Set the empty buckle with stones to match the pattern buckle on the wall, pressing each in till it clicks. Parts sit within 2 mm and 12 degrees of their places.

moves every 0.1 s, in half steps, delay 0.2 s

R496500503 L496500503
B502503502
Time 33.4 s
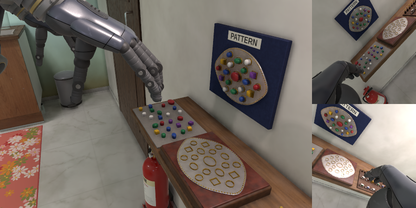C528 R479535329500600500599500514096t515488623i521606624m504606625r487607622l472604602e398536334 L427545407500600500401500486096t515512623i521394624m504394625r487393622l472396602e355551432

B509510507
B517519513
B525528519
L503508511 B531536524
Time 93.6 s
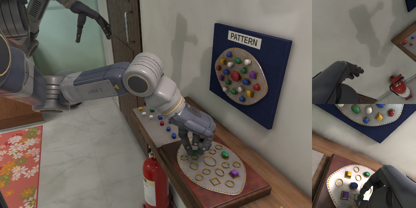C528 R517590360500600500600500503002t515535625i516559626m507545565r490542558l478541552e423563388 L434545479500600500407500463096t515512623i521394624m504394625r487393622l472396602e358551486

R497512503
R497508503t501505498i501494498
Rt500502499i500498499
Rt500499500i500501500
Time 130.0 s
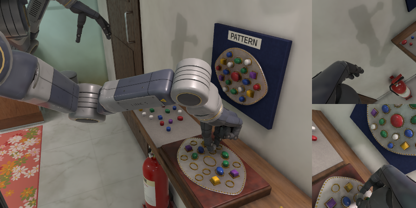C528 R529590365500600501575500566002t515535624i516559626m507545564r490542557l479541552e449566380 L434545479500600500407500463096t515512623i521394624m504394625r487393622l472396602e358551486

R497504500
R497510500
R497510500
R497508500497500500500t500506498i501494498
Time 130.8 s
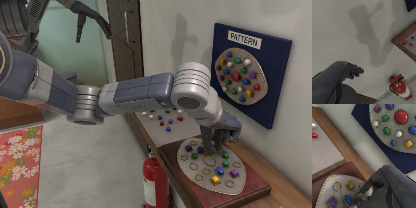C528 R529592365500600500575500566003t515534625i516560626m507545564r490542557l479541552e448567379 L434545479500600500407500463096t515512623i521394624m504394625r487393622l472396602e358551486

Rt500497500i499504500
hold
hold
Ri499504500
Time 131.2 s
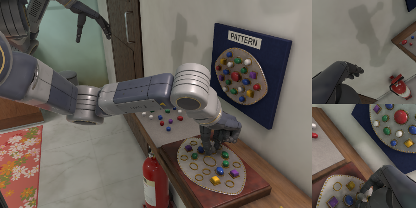C528 R529592365500600500575500566007t515531625i515561625m507545564r490542557l479541552e448567379 L434545479500600500407500464096t515512623i521394624m504394625r487393622l472396602e358551486

hold
Ri499504500
Ri499504501
Ri499504501
hold
Ri499505501
R499498501
R499488501
R497478500i499505501
R490478493495500506500i500501500m500500502r500500502l500499502
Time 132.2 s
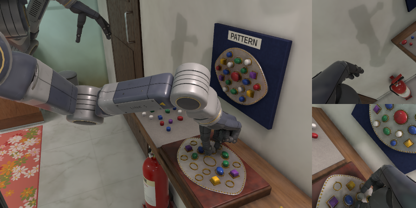C528 R529592365500600500575500566008t515531625i515563625m507545564r490542557l479541552e448567379 L434545479500600500407500464096t515512623i521394624m504394625r487393622l472396602e358551486

R482484490492500509500i500497500m500498504l500499504
R484492491492500509500t500499500m500499503r500498506
R490498493495500506500m500498505l500500503
R494504497497500503500m499498504r500500503l500500502
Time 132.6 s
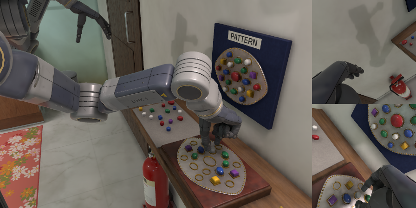C528 R528588364497600498575504566010t515530625i515567626m507545565r490542558l478541553e450565380 L434545479500600500407500463096t515512623i521394624m504394625r487393622l472396602e358551486

R497508500r500500502l500500502
R497514500m500500502r500500502
R497518500m500501502
R496524499r500500502e496504499
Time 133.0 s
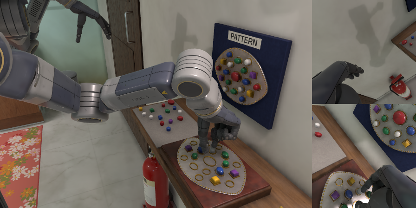C528 R526589363493600494575509566008t515530625i515565626m506541571r490541563l478540557e451566379 L434545479500600500407500463096t515512623i521394624m504394625r487393622l472396602e358551486

R497532497i500499500l501499501
R496536496i500501500m500501501
R493538493m500501501
R491538495i499504501m500501501
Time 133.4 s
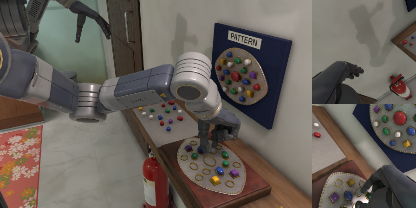C528 R527590363496600496575506566007t515530625i515561625m506542572r490540566l478540558e450566379 L433545479500600500407500463096t515512623i521394624m504394625r487393622l472396602e358551486

Ri499505502m500501501
Ri499506503
R488536492i499507503
R488532492i498508504
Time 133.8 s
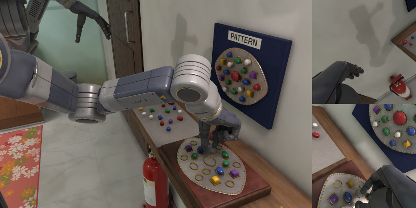C528 R527590364497600497575505566007t515530625i516560623m507543574r490540566l479539559e450566379 L433545479500600500407500463096t515512623i521394624m504394625r487393622l472396602e358551486

R488514492i498509504
R487494496
R484486509i499507502
R479484527
R467484546500500500500i500497499e466494518
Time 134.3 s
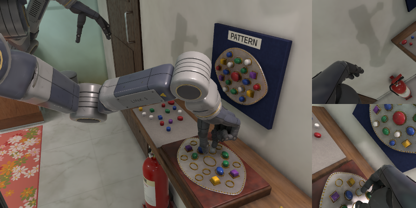C528 R526589363494600495575507566010t515530625i515566627m507544574r490540566l479539559e450566379 L434546479500600500407500464096t515512623i521394624m504394625r487393622l472396602e358551486

R458488559501500499500i501495498l500500501e449498518
R450494571501500499500e437506513
R448498577501500499500e431508511
R445500580503500497500e428508505
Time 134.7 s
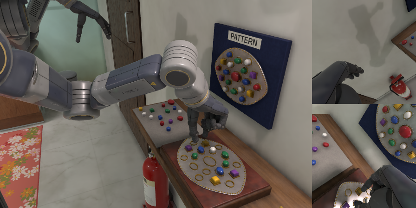C528 R521586370494600495575508566011t515530624i514567627m507544574r490540566l479539559e442565383 L434545479500600500407500464096t515512623i521394624m504394625r487393622l472396602e358551486

R445500580e431506500
R445502580501500499500e436506496
R446504581501500499500e439504493
R445506582503500497500e444504490
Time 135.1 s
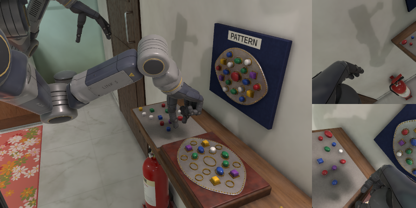C528 R509586389496600497575505566009t515529624i515564625m507544574r490541566l478539560e425567384 L434545479500600500407500463096t515512623i521394624m504394625r487393622l472396602e358551486

R445508580e448502489
R447512574501500499500e455502487
R453516568503500497500e464504484
R463524553e473508482
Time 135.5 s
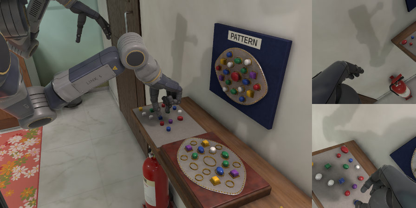C528 R497587407497600498575503566009t515529625i515564625m507544574r490541566l478539560e411568381 L434545479500600500407500464096t515512623i521394624m504394625r487393622l472396602e358551486

R472530537501500499500e483510483
R484530521501498499500e492512485
R493524507e498512490
R496514502501500499500e501506496
